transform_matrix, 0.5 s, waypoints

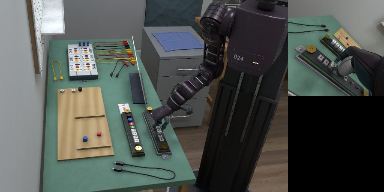R 266 -242 51, 0 0 -100, 72 -69 0, 4, tips 12 29 104, 13 53 105, 5 37 53, -9 36 47, -18 35 43. Base. Camera 1223 226 896, -73 -42 -54, -54 84 7
matrix: 0.690 0.724 0.001 0.266 0.724 -0.690 0.004 -0.242 0.004 -0.002 -1.000 0.051; gripper: 0.004; thumb: 0.012 0.029 0.104; index: 0.013 0.053 0.105; middle: 0.005 0.037 0.053; ring: -0.009 0.036 0.047; little: -0.018 0.035 0.043
base: 0.000 0.000 0.000

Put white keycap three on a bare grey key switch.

matrix: 0.690 0.724 0.001 0.265 0.724 -0.690 0.004 -0.241 0.004 -0.003 -1.000 0.045; gripper: 0.000; thumb: 0.016 0.057 0.090; index: 0.018 0.024 0.090; ring: -0.009 0.035 0.047; little: -0.018 0.034 0.043
